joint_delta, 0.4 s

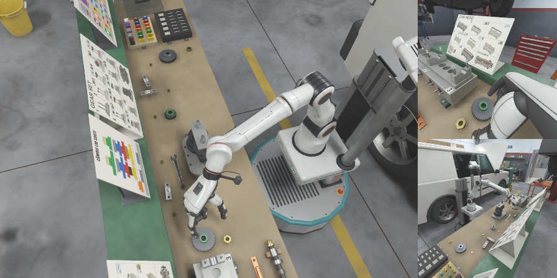R joints -15 19 87 25 48 -27, 682 319 902, -14 44 -89, 95 31 0, 69, tips 22 5 177, 22 129 178, 9 62 106, -14 57 94, -30 55 85. Torso joints 286. Base. Camera 790 641 2060, -15 -50 -85, -96 28 1

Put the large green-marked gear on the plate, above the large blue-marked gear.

R495525479502493504492t500507501i500492501m500500497r500500497l500501498 B500500500
